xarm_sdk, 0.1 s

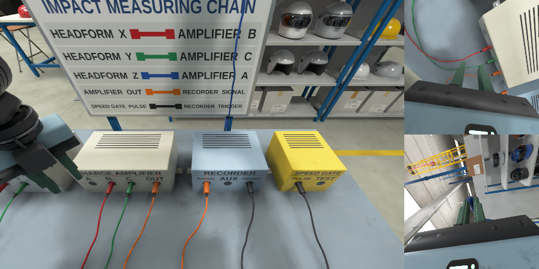R 574 -147 815, 99 1 17, 17 1 -99, 11. L 383 267 183, 0 0 -100, 76 -65 0, 29. Base. Head 0 44. Camera 212 0 467, 73 0 -69, 0 -100 0
right.set_servo_cartesian([573.8, -146.6, 815.3, -80.1, 0.4, -89.4])
right.set_gripper_position(83)
left.set_servo_cartesian([383.1, 267.5, 183.1, -179.8, 0.0, 49.2])
left.set_gripper_position(220)
base.move(0.0, 0.0, 0.0)
head.move(0.0, 43.5)

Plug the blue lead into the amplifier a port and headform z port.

right.set_servo_cartesian([573.8, -146.6, 815.0, -80.1, 0.4, -89.4])
right.set_gripper_position(0)
base.move(-1.0, 2.3, 0.0)
